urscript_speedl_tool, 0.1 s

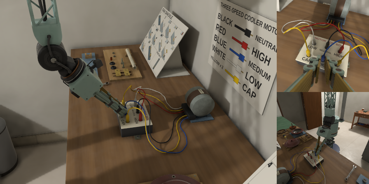R -67 576 783, 57 78 23, 39 -1 -92, 11. Camera 651, 0 54 84, 100 -1 0

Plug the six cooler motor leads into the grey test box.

speedl(in_tool([0.000, 0.000, 0.000, 0.00, 0.00, 0.00]), a=5)
rq_move(255)
